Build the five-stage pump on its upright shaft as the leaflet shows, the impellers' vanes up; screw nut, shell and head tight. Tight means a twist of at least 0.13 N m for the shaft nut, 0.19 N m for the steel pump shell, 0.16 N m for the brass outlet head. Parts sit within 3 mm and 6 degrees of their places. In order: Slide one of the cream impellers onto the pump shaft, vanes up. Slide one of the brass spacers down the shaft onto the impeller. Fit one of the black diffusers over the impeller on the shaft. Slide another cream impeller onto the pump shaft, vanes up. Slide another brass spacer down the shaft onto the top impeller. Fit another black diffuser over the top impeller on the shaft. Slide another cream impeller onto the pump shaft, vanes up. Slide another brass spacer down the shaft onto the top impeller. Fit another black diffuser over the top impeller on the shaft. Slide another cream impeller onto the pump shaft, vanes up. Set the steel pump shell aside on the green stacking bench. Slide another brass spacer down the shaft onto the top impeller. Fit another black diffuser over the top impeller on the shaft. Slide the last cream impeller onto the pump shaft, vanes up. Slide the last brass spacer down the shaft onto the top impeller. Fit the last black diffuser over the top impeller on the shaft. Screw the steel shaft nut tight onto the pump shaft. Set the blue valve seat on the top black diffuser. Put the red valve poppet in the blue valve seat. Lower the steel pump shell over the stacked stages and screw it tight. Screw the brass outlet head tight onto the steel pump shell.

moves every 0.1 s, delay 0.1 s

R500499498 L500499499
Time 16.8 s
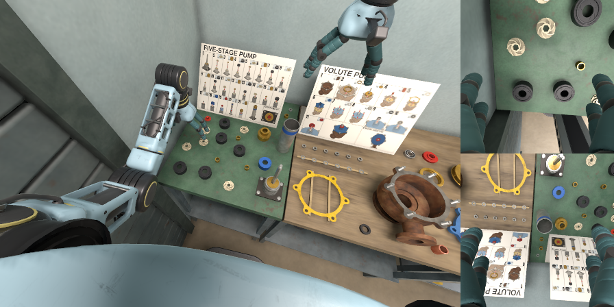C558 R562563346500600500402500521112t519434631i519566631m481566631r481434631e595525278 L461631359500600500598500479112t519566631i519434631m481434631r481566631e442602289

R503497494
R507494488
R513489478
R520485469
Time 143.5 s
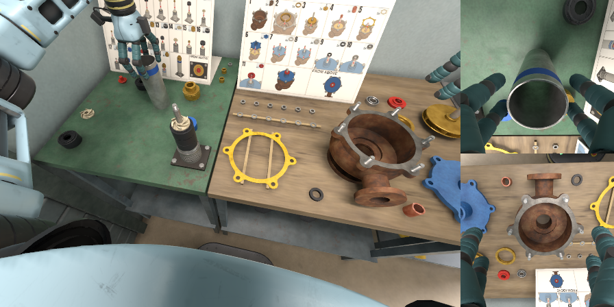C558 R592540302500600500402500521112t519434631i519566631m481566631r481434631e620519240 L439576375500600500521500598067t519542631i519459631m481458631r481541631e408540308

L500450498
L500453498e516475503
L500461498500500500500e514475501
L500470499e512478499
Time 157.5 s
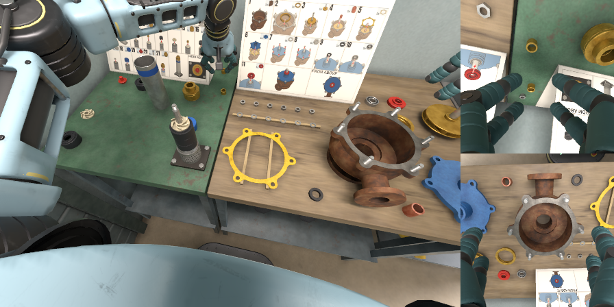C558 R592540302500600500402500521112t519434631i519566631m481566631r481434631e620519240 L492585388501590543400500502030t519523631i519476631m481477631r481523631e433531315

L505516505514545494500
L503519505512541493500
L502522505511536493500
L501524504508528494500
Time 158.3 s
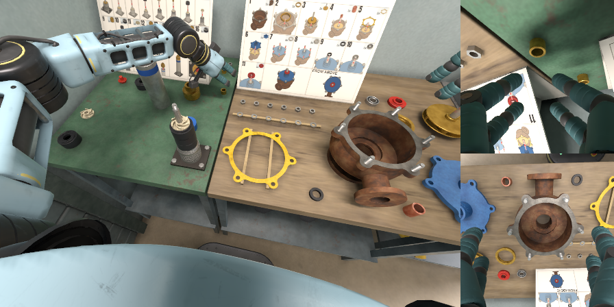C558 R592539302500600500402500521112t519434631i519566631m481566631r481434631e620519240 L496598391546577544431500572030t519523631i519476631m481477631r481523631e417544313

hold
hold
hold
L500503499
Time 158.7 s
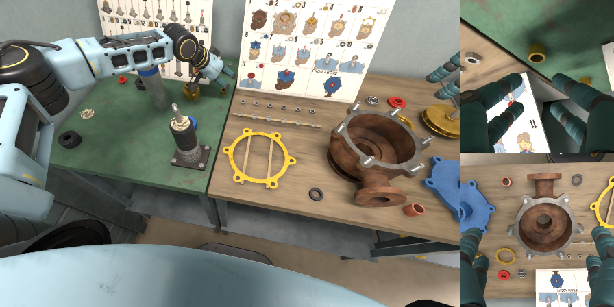C558 R592540302500600500402500521112t519434631i519566631m481566631r481434631e620519240 L496600391547577544432500573030t519523631i519476631m481477631r481523631e417545313

L499508498
L499515498
L499519498
L500518499
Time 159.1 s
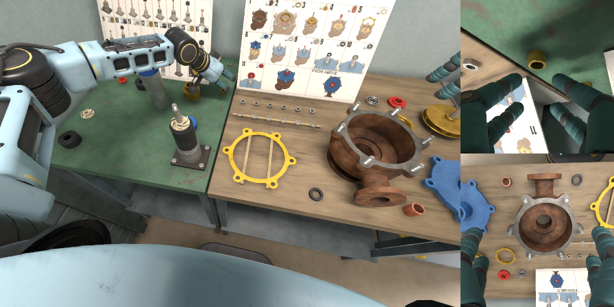C558 R592540302500600500402500521112t519434631i519566631m481566631r481434631e620519240 L496603391547577544432500573030t519523631i519476631m481477631r481523631e417546313

L500513499
L500508499
hold
hold
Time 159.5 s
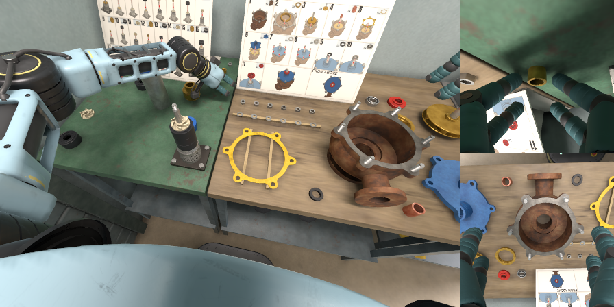C558 R592540302500600500402500521112t519434631i519566631m481566631r481434631e620519240 L496607391547577544432500573030t519523631i519476631m481477631r481523631e418549313

hold
Lt500493500i500507500m500506500r500494500
Lt500497499i500503499m500502499r500497499
Lt500494498i500508498m500508498r500492498
Lt500494500i500505500m500505500r500495500
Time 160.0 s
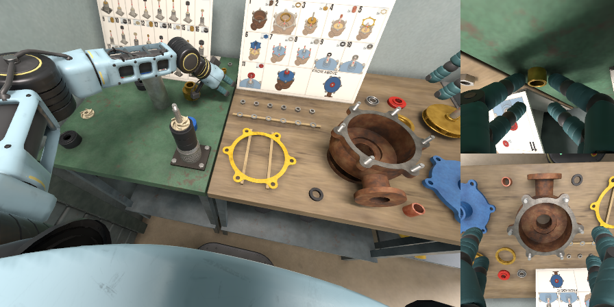C558 R592540302500600500402500521112t519434631i519566631m481566631r481434631e620519240 L496608391547577544432500573023t519519631i519480631m481479631r481520631e418549313

Lt500496500
Lt500502501i500498501m500503501r500497501
Lm500504500r500496500
Lt500496499i500505498m500503499r500497499
Lt500492498i500511497m500507497r500493497
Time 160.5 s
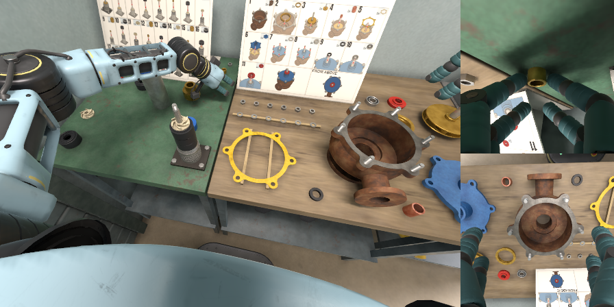C558 R592540302500600500402500521112t519434631i519566631m481566631r481434631e620519240 L496607391547577544432500573021t519518631i519481631m481486631r481514631e418549313

Lt500489496i500515494m500511495r500489495
Lt500491497i500514495m500509496
Lt500491497i500514495
hold
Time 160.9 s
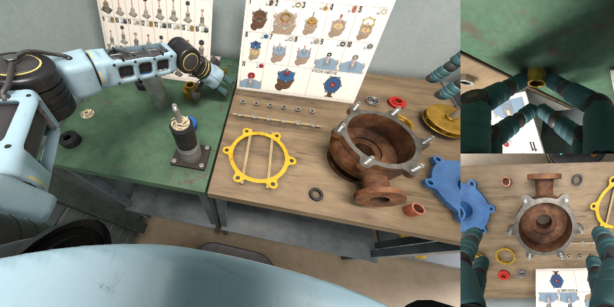C558 R592540302500600500402500521112t519434631i519566631m481566631r481434631e620519240 L496608391547577544432500573015t519515631i519484631m481493628r481506628e418549313

hold
L499490498
L498480497
L497466491500502499500
L495456484500504499500
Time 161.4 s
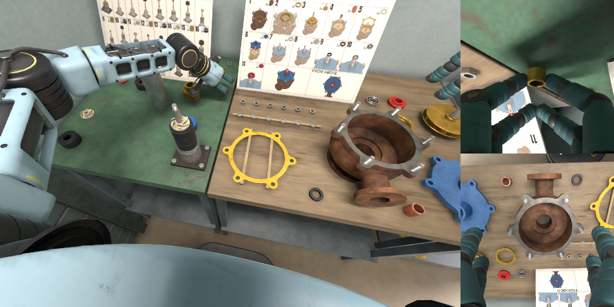C558 R592540302500600500402500521112t519434631i519566631m481566631r481434631e620519240 L496604390547577544432500573015t519515631i519484631m481493628r481506628e417548313

L492449474500508500500e476480487
L488448465500510500500e471480483
L486449456500513500500e469482480
L485453451499514500500
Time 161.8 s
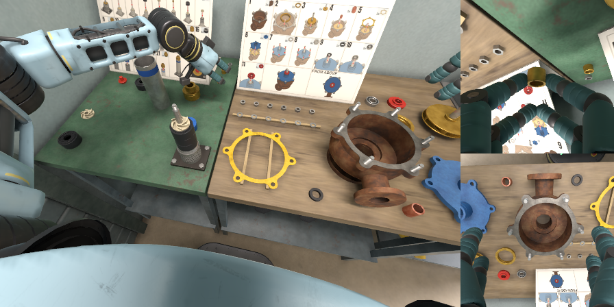C558 R592540302500600500402500521112t519434631i519566631m481566631r481434631e620519240 L493588382551576540438500579015t519515631i519484631m481493628r481506628e410542309

L484456447499516500500
L483459445499516500500
L482462443499517500500
L482463442499518500500
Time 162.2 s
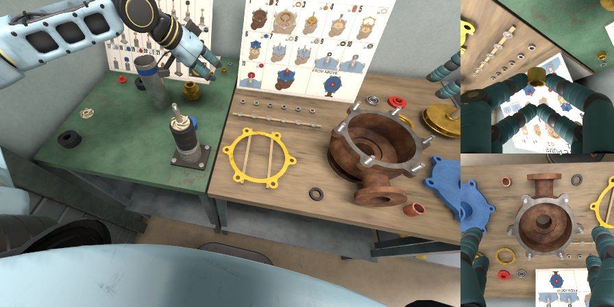C558 R592539302500600500402500521112t519434631i519566631m481566631r481434631e620519240 L489574367556576533450499587015t519515631i519484631m481493628r481506628e398538300

L482466441499518501500e476497473
L482467440499518500500e478496472
L481470440499518500500
L481472440499519500500
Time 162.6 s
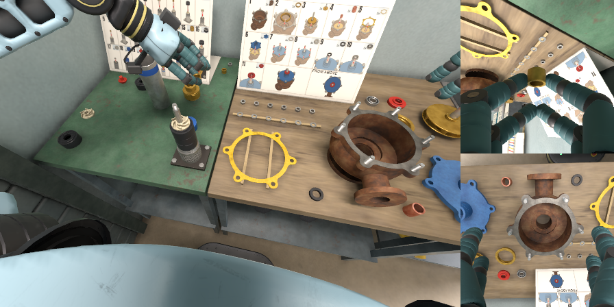C558 R592539302500600500402500521112t519434631i519566631m481566631r481434631e620519240 L482561345562576520470499595015t519515631i519484631m481493628r481506628e389538291

L482476443499518500500
L484481449499516501500
L488488459499513501500
L491493470499510500500
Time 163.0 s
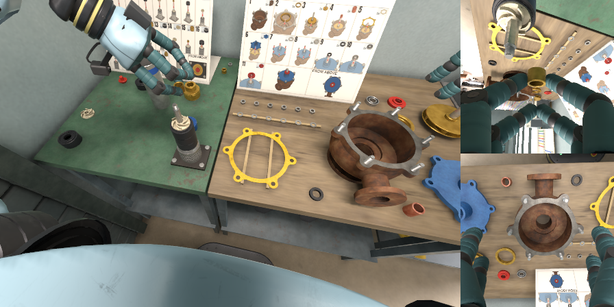C558 R592539302500600500402500521112t519434631i519566631m481566631r481434631e620519240 L476554327564576509488499599015t519515631i519484631m481493628r481506628e383539282

L495497481
hold
hold
hold
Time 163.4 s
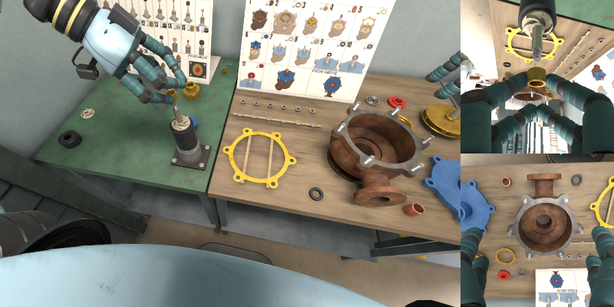C558 R592539302500600500402500521112t519434631i519566631m481566631r481434631e620519240 L475553321565576504494500600015t519515631i519484631m481493628r481506628e381540278

hold
L500502499
L500504500
L500508500
L500510500
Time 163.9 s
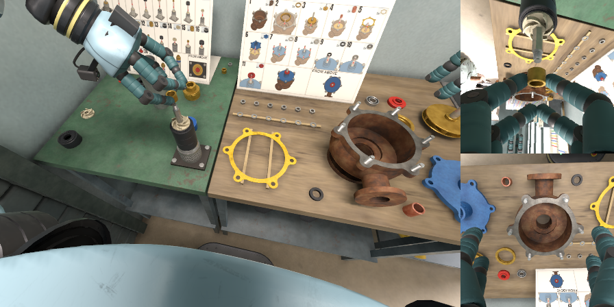C558 R592539302500600500402500521112t519434631i519566631m481566631r481434631e620519240 L475554321565576503495500600015t519515631i519484631m481493628r481506628e381540278

L499512499
L499513499
L500515498
L500517499
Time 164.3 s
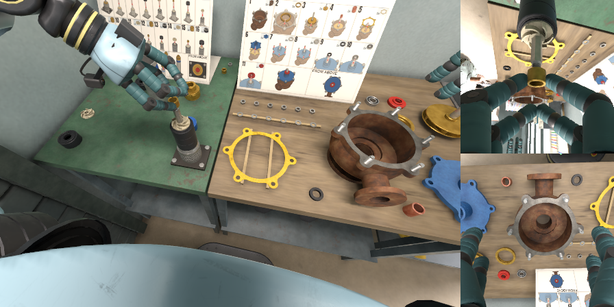C558 R592539302500600500402500521112t519434631i519566631m481566631r481434631e620519240 L475558321565576503495500600015t519515631i519484631m481493628r481506628e381541277

L500521499
L499523499
L500523498
L500519499
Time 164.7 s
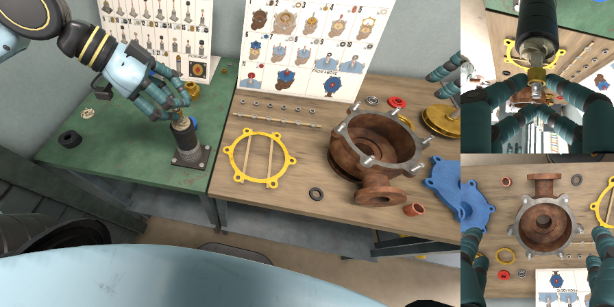C558 R592539302500600500402500521112t519434631i519566631m481566631r481434631e620519240 L475565321565576503495500600015t519515631i519484631m481493628r481506628e380543275

L500512499
hold
hold
hold
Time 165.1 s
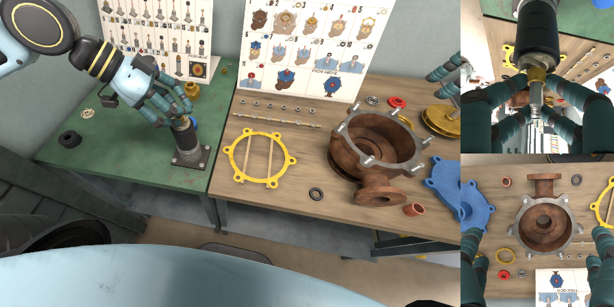C558 R592539302500600500402500521112t519434631i519566631m481566631r481434631e620519240 L475569321565576503495500600015t519515631i519484631m481493628r481506628e379544274

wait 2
Lt500496499i500507498m500502500r500498500
L500499499t501500500i500501500m500499500r500499500
L500498499t500502500i500498500m500498500r500502500
L500496499t500504500i500496500m500496500r500504500
L500487499t500510499i500489499m500487501r500514501
L499477499t500523500i500477500m500474503r500527503
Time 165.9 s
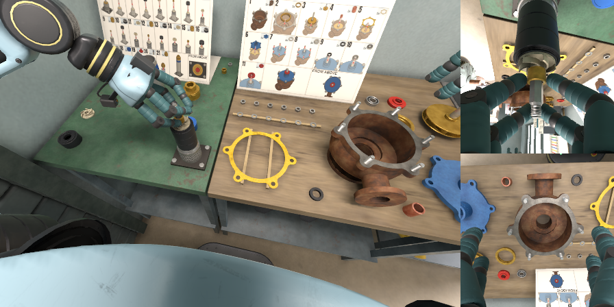C558 R592539302500600500402500521112t519434631i519566631m481566631r481434631e620519240 L475568321565576503495500600021t519518631i519481631m481490628r481509628e379544274

L498471499500499500500t500522500m500472503r500529503
L494471500500497500500i500485500m500478502r500523502
L482479502500491500500t500506500
L469489504500484500500m500494500
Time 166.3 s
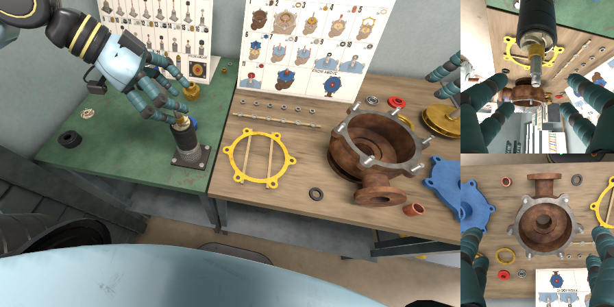C558 R592539302500600500402500521112t519434631i519566631m481566631r481434631e620519240 L473560321564576505493500600064t519540631i519460631m481463631r481537631e380542275

L452502506500476500500i500499500r500503500
L439512508500470500500m500498500
Re500500502 L429520509500465500500e490524434
L425525510500463501500e496525433
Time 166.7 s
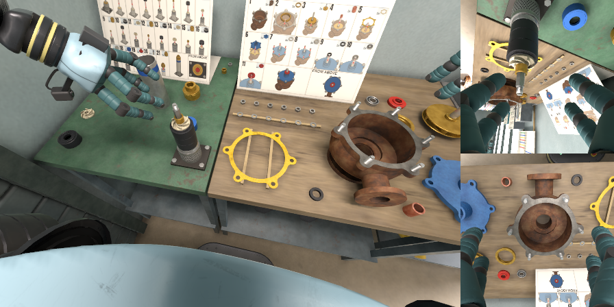C558 R592539302500600500402500521112t519434631i519566631m481566631r481434631e620519240 L460560324562576519470500595066t519541631i519459631m481460631r481540631e376546262

L424529510500462501500
L425531510499462501500
L425533510499462501500
L425534509500462501500e511507454
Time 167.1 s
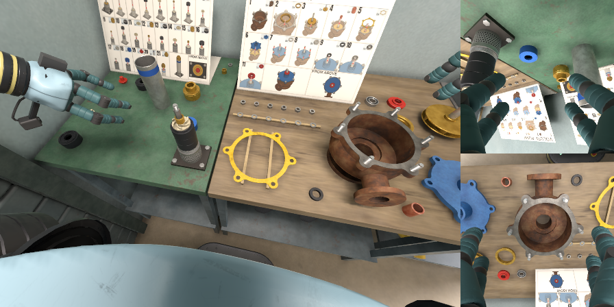C558 R592540303500600500402500521112t519434631i519566631m481566631r481434631e620519240 L432570329546576546429501571066t519541631i519459631m481459631r481541631e376553241

L425535509500462502500e511506464
L425536509500462502500
L426537509500463501500
L427537508500463501500
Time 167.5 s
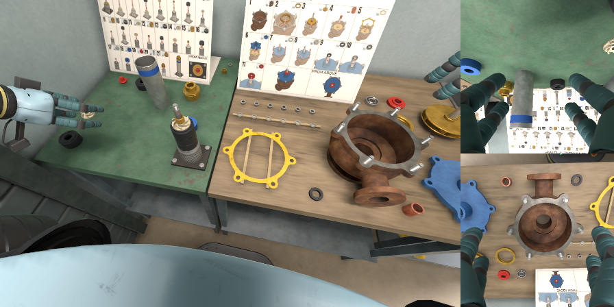C558 R592540303500600500402500521112t519434631i519566631m481566631r481434631e620519241 L407582333523576560406501534066t519541631i519459631m481459631r481541631e379556227

L433536507500466501500e502497494
L441533506500470502500e500500500
L455527504500477501500
L468521503500483501500
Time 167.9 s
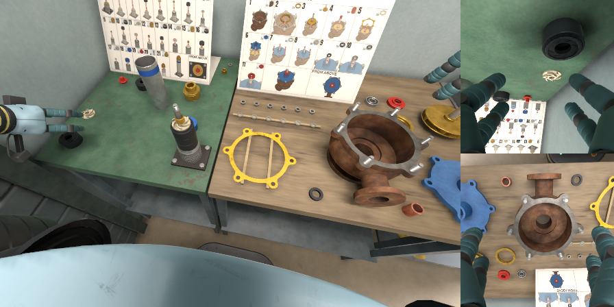C558 R592540303500600500402500521112t519434631i519566631m481566631r481434631e620519241 L384594336499577564400501498066t519541631i519459631m481459631r481541631e380555224

L482513501
hold
hold
L499500499
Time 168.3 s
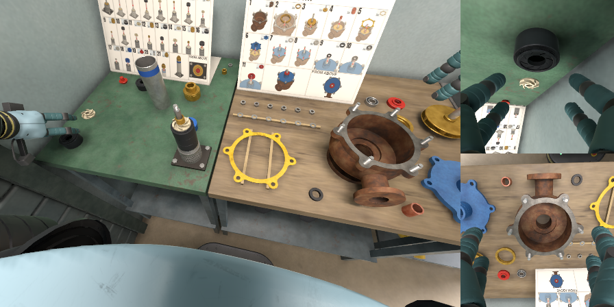C558 R592540303500600500402500521112t519434631i519566631m481566631r481434631e620519240 L378599336492577564401501487066t519541631i519459631m481459631r481541631e380555225

hold
hold
L501504500
L501508500
L501515499
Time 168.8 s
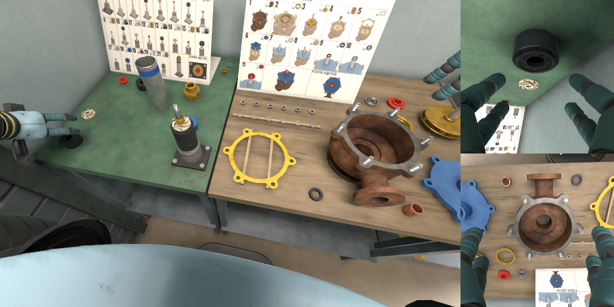C558 R592540303500600500402500521112t519434631i519566631m481566631r481434631e620519240 L378599337492577564401500487066t519541631i519459631m481459631r481541631e380555225

L501518499
L501518499
L501513499
L500508499
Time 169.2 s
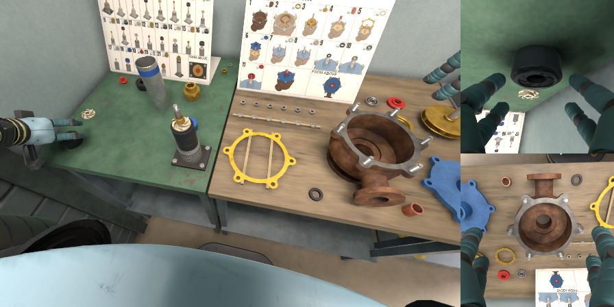C558 R592540303500600500402500521112t519434631i519566631m481566631r481434631e620519240 L378605337492577564401500487066t519541631i519459631m481459631r481541631e380555226

L500503498
hold
hold
hold
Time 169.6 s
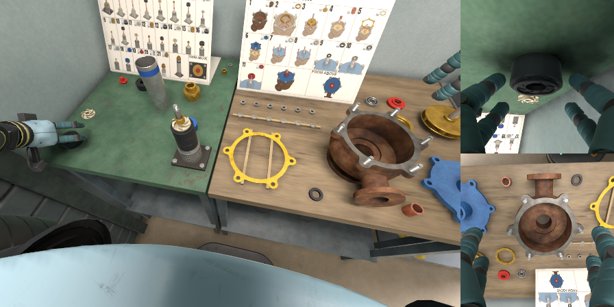C558 R592540303500600500402500521112t519434631i519566631m481566631r481434631e620519240 L378607337492577564401500487066t519541631i519459631m481459631r481541631e380554226

hold
hold
L501499500
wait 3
Lt500494500i500506500m500506500r500495500
Lt500488500i500512500m500512500r500488500
Lt500488500i500512500
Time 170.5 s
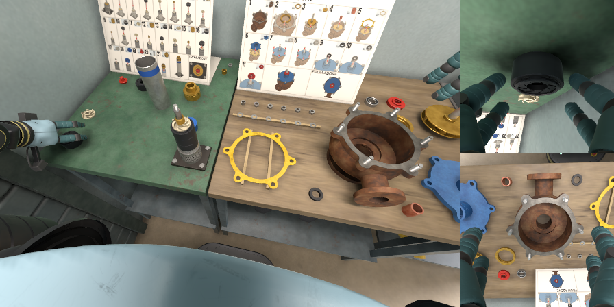C558 R592540303500600500402500521112t519434631i519566631m481566631r481434631e620519240 L378607337492577564401500487064t519540631i519459631m481460631r481540631e379554226

Lt500488500i500512500m500512500r500488500
Lt500501500i500499500m500512500r500488500
Lt500497499i500506499m500503499r500497499
Lt500494498i500513497m500505498r500494498
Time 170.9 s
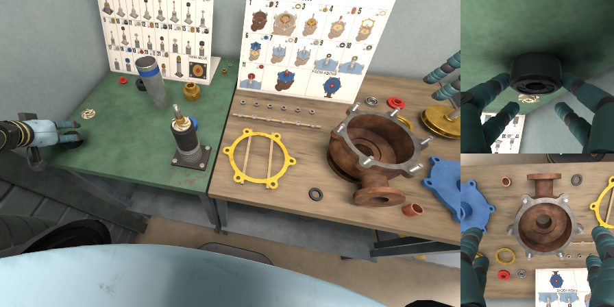C558 R592540303500600500402500521112t519434631i519566631m481566631r481434631e620519240 L378607337492577564401500487050t519531632i519465632m481473631r481527632e379554226

Lm500503498
Lt500491498i500514497m500506498r500494498
Lt500490499i500513498
hold
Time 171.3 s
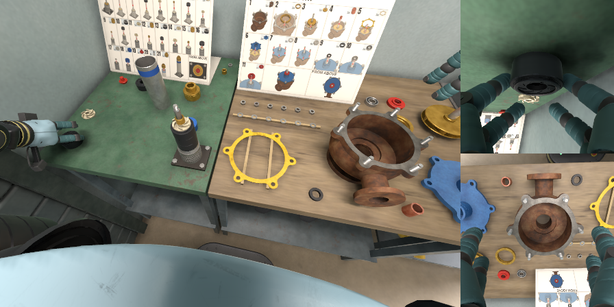C558 R592540303500600500402500521112t519434631i519566631m481566631r481434631e620519240 L378607337492577564401500487049t519532631i519467631m481479629r481521629e379554226

hold
L503490498e501503498
L507479498500502500500e501502497
L518468496500508501500e502501495
L531461495500515500500
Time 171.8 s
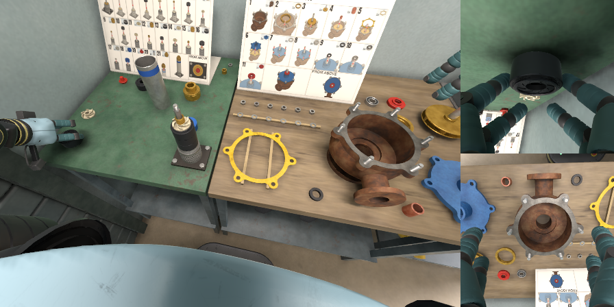C558 R592540303500600500402500521112t519434631i519566631m481566631r481434631e620519240 L379604337492577564401500487049t519531631i519466631m481481629r481519629e380555225

L546457493500523500500
L558455492500529500500e500500501
L566456491500534500500e497502505
L570457490500536500500e495503514
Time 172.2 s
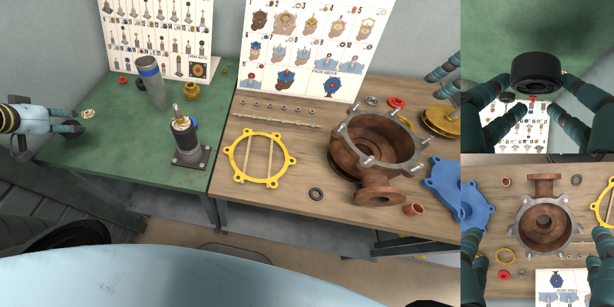C558 R592540303500600500402500521112t519434631i519566631m481566631r481434631e620519241 L392590335505577564400500509048t519531631i519466631m481481629r481519629e380554224

L572459489500537499500e493502522
L573460488500537499500e491500529
L574462488500538499500e489497537
L575463488500538499500e489494546
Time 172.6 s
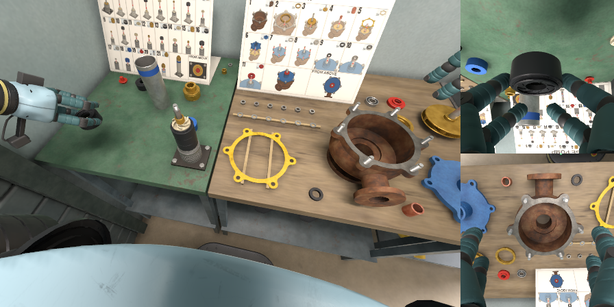C558 R592540303500600500402500521112t519434631i519566631m481566631r481434631e620519241 L416577332530577556412499547048t519531631i519466631m481481629r481519629e378555230

L575464488500538499500e491489554
L575464488500539499500e495484563
L575465487500539499500
L575467487500539499500
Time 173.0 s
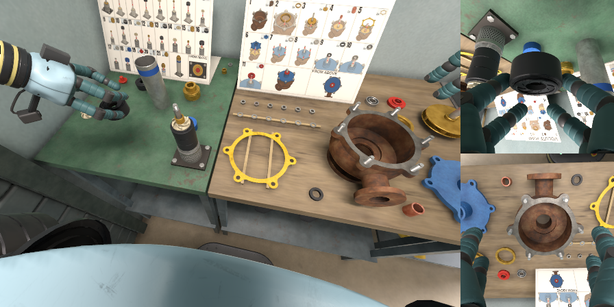C558 R592540303500600500402500521112t519434631i519566631m481566631r481434631e620519240 L441565328550577539440499580048t519531631i519466631m481481629r481519629e375551247

L571470487500536499500
L564475488500532499500
L551482490500526499500
L538489492500519498500
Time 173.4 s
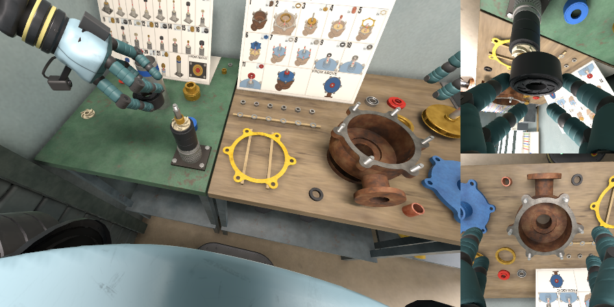C558 R592540302500600500402500521112t519434631i519566631m481566631r481434631e620519240 L462556323561578517473500596048t519531631i519466631m481481629r481519629e378543270

L523494495500512498500
hold
hold
hold
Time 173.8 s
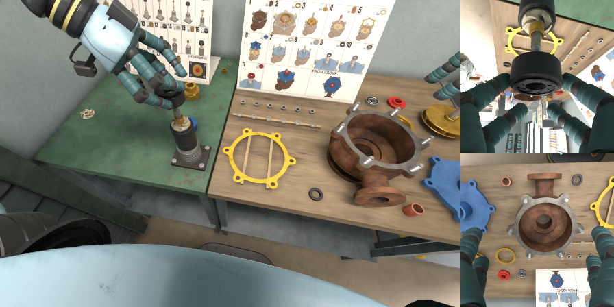C558 R592540302500600500402500521112t519434631i519566631m481566631r481434631e620519240 L475552321564577503494500600048t519531631i519466631m481481629r481519629e382540279

hold
L499502499
L499505499
L499508499
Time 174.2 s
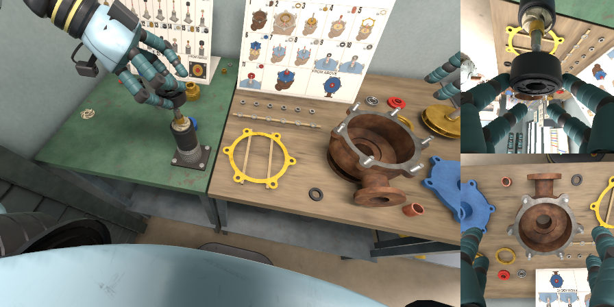C558 R592540302500600500402500521112t519434631i519566631m481566631r481434631e620519240 L475552321564577503495500600048t519531631i519466631m481481629r481519629e382540279

L499510499
L500512499
L500513499
L500515499
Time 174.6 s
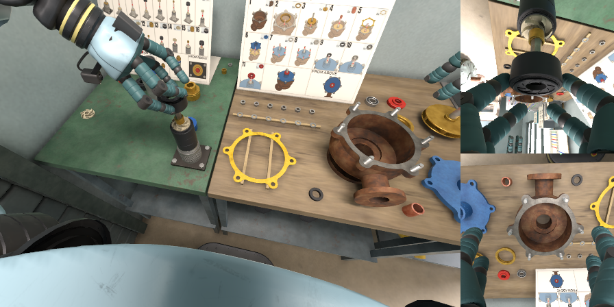C558 R592540302500600500402500521112t519434631i519566631m481566631r481434631e620519240 L475556321564577503495500600048t519531631i519466631m481481629r481519629e381541278

L500517499
L500522499
L499526499
L499525499
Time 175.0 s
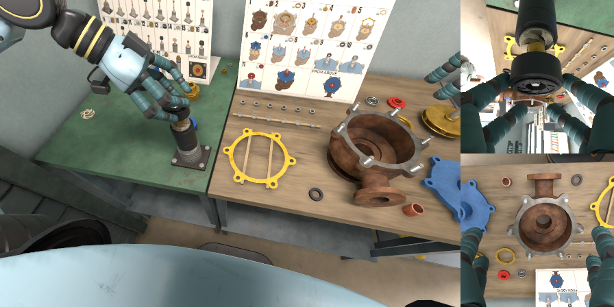C558 R592540302500600500402500521112t519434631i519566631m481566631r481434631e620519240 L475562321564576503495500600048t519531631i519466631m481481629r481519629e380542277

L499522498
L500516498
L500511499
L500507499
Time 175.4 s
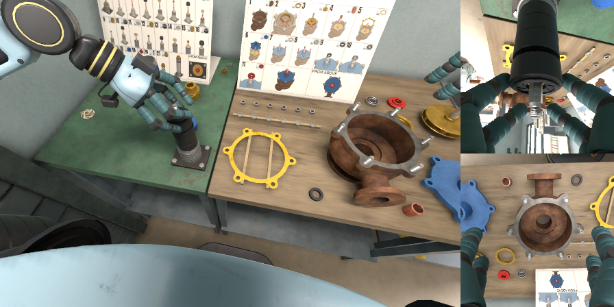C558 R592540302500600500402500521112t519434631i519566631m481566631r481434631e620519240 L475570321564576503495500600048t519531631i519466631m481481629r481519629e380544275

L500505499
hold
hold
hold
Lt500496499i500507499
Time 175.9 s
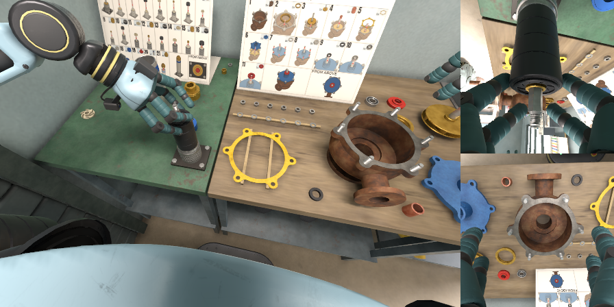C558 R592540302500600500402500521112t519434631i519566631m481566631r481434631e620519240 L475571321564577503495500600048t519531631i519466631m481481629r481519629e379544274

L500500499t501500500i500499500
L500499499t500502500i500498500m500498500r500502500
L500496499t500504500i500496500m500495500r500505500
L499488499500499500500t500510500i500490500m500483501r500517501
L497479500500498500500t500510500i500490500m500482502r500518502
L490474503500492500500t500505500i500495500m500485502r500516502
L481474508500485500500i500502500m500491501
